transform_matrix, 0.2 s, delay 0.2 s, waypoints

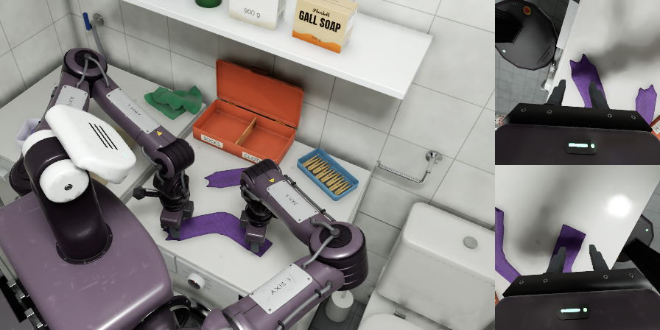R 467 29 65, 7 5 -100, -79 -61 -8, 45. L 333 198 66, 6 6 -100, 78 62 8, 45. Base. Camera -32 -420 1118, 47 47 -75, 75 -66 5
right matrix: 0.615 -0.785 0.070 0.467 -0.788 -0.614 0.048 0.029 0.005 -0.085 -0.996 0.065; gripper: 0.045
left matrix: -0.620 0.782 0.064 0.333 0.784 0.618 0.056 0.198 0.004 0.085 -0.996 0.066; gripper: 0.045
base: 0.000 0.000 0.000

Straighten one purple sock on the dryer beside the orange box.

right matrix: 0.616 -0.785 0.071 0.467 -0.788 -0.614 0.049 0.032 0.006 -0.086 -0.996 0.012
left matrix: -0.620 0.782 0.065 0.332 0.785 0.617 0.054 0.201 0.002 0.084 -0.996 0.012
